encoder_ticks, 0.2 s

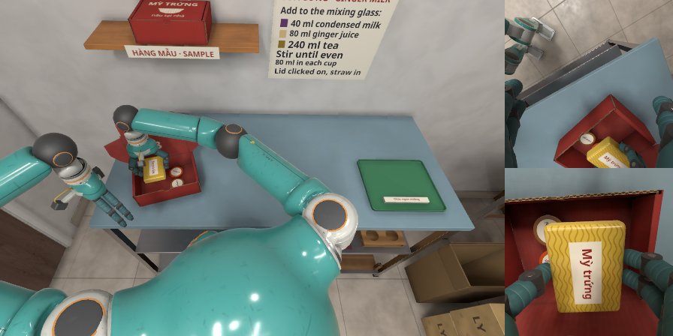R joints 107 10 -63 48 79 -95 -23, 550 103 118, 1 0 -100, 13 99 0, 67, tips 0 -45 145, 12 40 146, -12 40 147. L joints 100 82 -62 124 106 -94 -81, 394 232 205, -1 0 -100, 84 54 -1, 126, tips 0 75 146, 12 -74 146, -12 -74 147. Torso joints 437. Base. Camera -65 12 833, 54 -26 -80, -41 -91 2
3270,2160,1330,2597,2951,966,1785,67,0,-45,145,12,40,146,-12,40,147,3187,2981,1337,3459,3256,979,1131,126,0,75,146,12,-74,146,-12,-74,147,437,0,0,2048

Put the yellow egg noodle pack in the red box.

3262,2149,1326,2583,2942,981,1781,53,0,-36,145,12,33,146,-12,32,146,3186,2983,1338,3459,3256,980,1130,126,0,75,146,12,-74,146,-12,-74,146,437,0,0,2048
